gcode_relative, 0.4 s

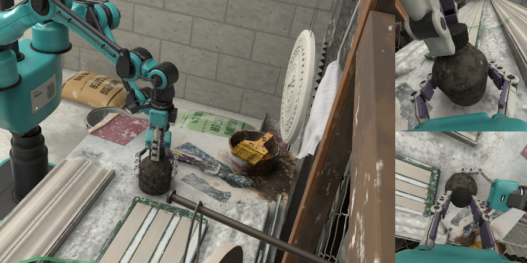R 717 -327 148, 0 0 -100, -15 99 0, 46. L 720 -338 56, 30 -89 -34, -95 -32 -1, 98. Camera 1082 -1419 994, -18 81 -55, 95 30 12

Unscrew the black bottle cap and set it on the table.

T1 G91 G1 X0.0 Y0.1 Z0.4 A0.0 B-0.1 C45.2 S32.9
T2 G91 G1 X0.0 Y0.0 Z0.0 A0.0 B0.0 C0.0 S88.0
